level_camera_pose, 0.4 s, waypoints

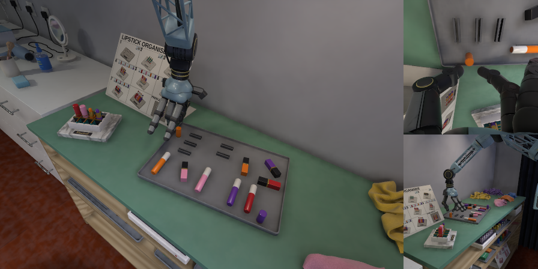R -58 498 661, -5 100 -5, -44 -6 -90, 27, tips 0 -26 176, 30 116 165, 0 24 178, -30 122 159. Camera 581, 5 65 76, 100 -8 0
R486625415495600495456494410027t500500500i500500500m500500500r500500500

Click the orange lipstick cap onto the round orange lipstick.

R487626415495600496456494410026i500506495r500502498
